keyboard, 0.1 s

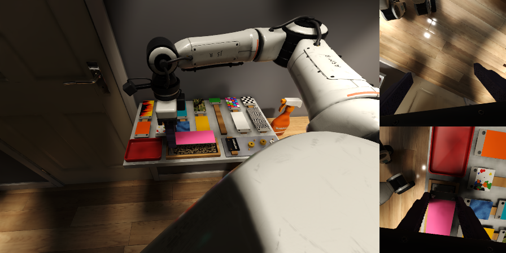R -57 382 324, 0 100 0, -6 0 100, 55. L -404 207 16, 0 100 0, -76 0 -65, 128. Base. Head -40 46. Camera 462, 0 72 70, 100 0 0

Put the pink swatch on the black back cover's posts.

R> f11 x11
